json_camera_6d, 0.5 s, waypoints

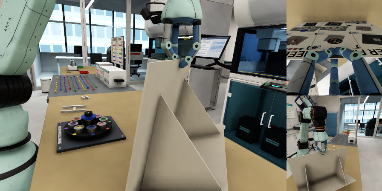R 84 -83 418, -3 96 27, 82 -13 56, 0, tips 0 -5 146, 6 4 146, -10 6 146. Base. Camera 328, 4 -96 -27
{"arm": {"position": [0.084, -0.083, 0.418], "rotation": [-0.576, -0.239, 0.781, 0.817, -0.132, 0.562], "gripper": 0.000, "thumb": [0.000, -0.005, 0.146], "index": [0.006, 0.004, 0.146], "middle": [-0.010, 0.006, 0.146]}, "base": [0.000, 0.000, 0.000]}

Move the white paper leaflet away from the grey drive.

{"arm": {"position": [0.064, -0.123, 0.452], "rotation": [-0.602, -0.235, 0.763, 0.798, -0.139, 0.587], "gripper": 0.000, "thumb": [0.000, 0.007, 0.139], "index": [-0.009, -0.005, 0.136], "middle": [0.004, -0.003, 0.137]}, "base": [0.000, 0.000, 0.000]}
